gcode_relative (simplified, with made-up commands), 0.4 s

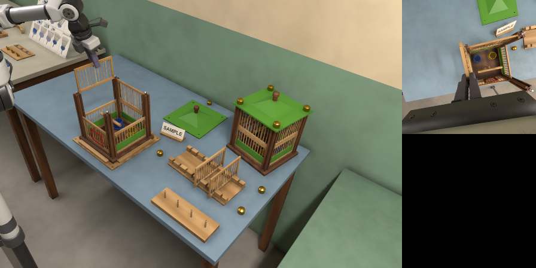R 639 87 320, 26 0 -97, 0 -100 0, 5. Base. Camera 14 -886 889, 63 46 -63, 63 -77 7

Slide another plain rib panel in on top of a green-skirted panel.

G91 G1 X-0.1 Y0.0 Z-4.1 A0.0 B0.0 C0.0 S0.0
